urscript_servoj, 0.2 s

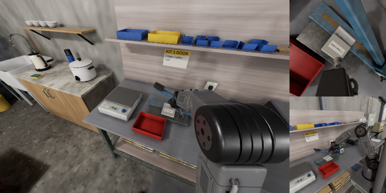R joints -41 16 -24 114 18 22 -49, 541 180 116, 46 18 -87, 74 -61 27, 40. Torso joints 429. Base. Camera 19 182 643, 71 27 -66, 35 -94 0
servoj([-0.7212, 0.2818, -0.4106, 1.9890, 0.3132, 0.3871, -0.8530])
rq_move(0)
set_torso([0.429])
set_base([0.000, 0.000, 0.0000])

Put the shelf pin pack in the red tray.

servoj([-0.7330, 0.3286, -0.4279, 1.9368, 0.2898, 0.4581, -0.8157])
